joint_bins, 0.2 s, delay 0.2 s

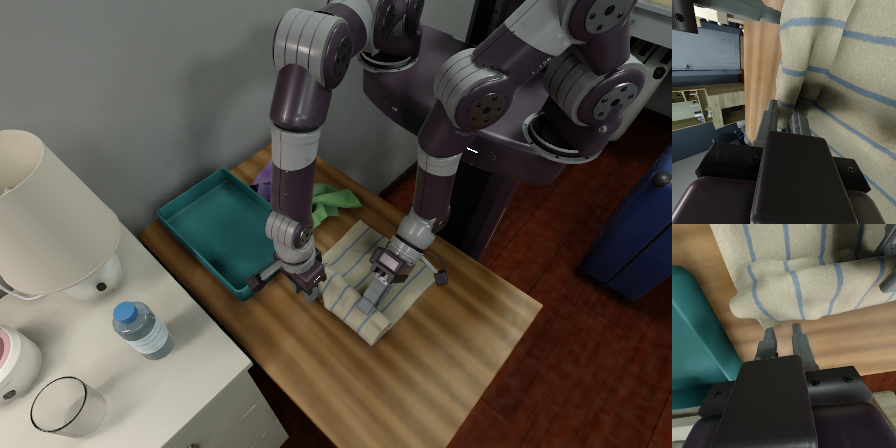R joints -18 75 -7 94 7 19 -169, 472 -49 32, -1 4 -100, 0 100 4, 25. L joints -35 32 93 59 -147 55 92, 410 70 35, 78 0 -62, -62 1 -78, 20. Torso joints 808. Base. Camera 706 275 790, -43 -42 -80, -68 73 -2

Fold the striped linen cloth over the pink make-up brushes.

128 130 129 127 129 126 127 67 128 128 128 128 128 128 128 49 128 128 128 128
